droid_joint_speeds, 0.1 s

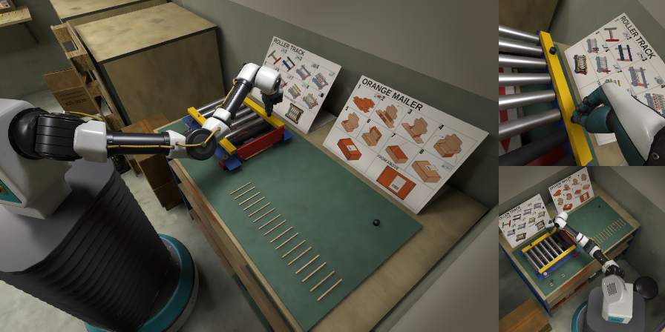R joints 48 48 64 51 -78 -22, 562 -585 128, 2 0 -100, 100 5 2, 0, tips 15 45 124, 24 51 126, 6 50 124, -10 40 61, -21 40 55. Torso joints 272. Base. Camera -326 -749 757, 66 20 -73, 22 -97 -6

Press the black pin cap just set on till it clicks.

[0.00, 0.00, -0.05, 0.01, 0.03, -0.03, 1.00, 0.000, 0.000, 0.000, 0.000, 0.000, 0.000, 0.000, 0.000, 0.000, 0.000, 0.000, 0.000, -0.006, -0.012, 0.011, -0.001, 0.000, 0.000, 0.00]
